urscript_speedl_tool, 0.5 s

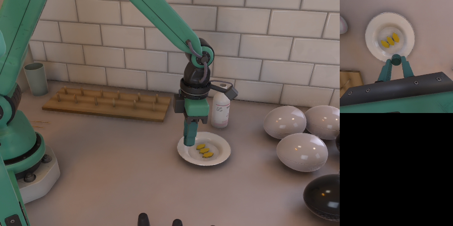R 48 468 629, -7 100 -1, 13 -1 -99, 27. Camera 534, 0 54 84, 100 0 0

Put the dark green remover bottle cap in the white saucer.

speedl(in_tool([0.011, -0.005, 0.020, -0.01, 0.00, 0.02]), a=5)
rq_move(207)
